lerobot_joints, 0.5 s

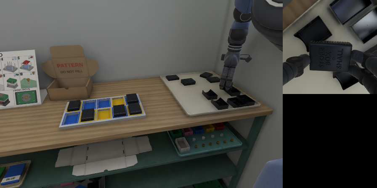R joints 30 138 -138 111 6 19 11, -305 -788 81, 0 -1 -100, 69 73 -1, 72, tips 0 -48 176, 15 46 178, -15 47 178. Torso joints 736. Base. Camera 337 -80 498, -20 -85 -49, -97 24 -2
{"j1.pos": 30.3, "j2.pos": 138.4, "j3.pos": -138.1, "j4.pos": 110.9, "j5.pos": 5.7, "j6.pos": 18.6, "j7.pos": 11.2, "grip.pos": 47, "thumb_x.pos": 0.0, "thumb_y.pos": -47.7, "thumb_z.pos": 176.3, "index_x.pos": 15.2, "index_y.pos": 46.4, "index_z.pos": 177.8, "middle_x.pos": -15.2, "middle_y.pos": 46.7, "middle_z.pos": 177.7, "t1.pos": 735.7, "forward.pos": 0.0, "left.pos": 0.0, "turn_left.pos": 0.0}

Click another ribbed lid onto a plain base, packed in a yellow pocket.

{"j1.pos": 25.3, "j2.pos": 136.8, "j3.pos": -141.7, "j4.pos": 121.1, "j5.pos": 13.3, "j6.pos": 10.4, "j7.pos": -23.7, "grip.pos": 37, "thumb_x.pos": 0.0, "thumb_y.pos": -20.1, "thumb_z.pos": 170.3, "index_x.pos": 15.2, "index_y.pos": 25.6, "index_z.pos": 173.9, "middle_x.pos": -15.2, "middle_y.pos": 24.9, "middle_z.pos": 174.6, "t1.pos": 735.7, "forward.pos": 0.0, "left.pos": 0.0, "turn_left.pos": 0.0}
